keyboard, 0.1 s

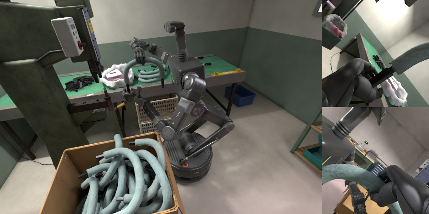R -155 369 1112, 14 82 -55, 27 -57 -77, 12, tips 14 32 123, 21 59 124, 4 60 124, -12 62 121, -29 64 110. L -298 574 1095, -18 -1 98, 98 0 18, 40, tips 15 -21 124, 21 -75 126, 4 -76 125, -12 -77 121, -27 -79 110. Base. Camera 1494, -4 57 82, 100 7 0

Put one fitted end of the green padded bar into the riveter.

R> x12 L> w1 z4
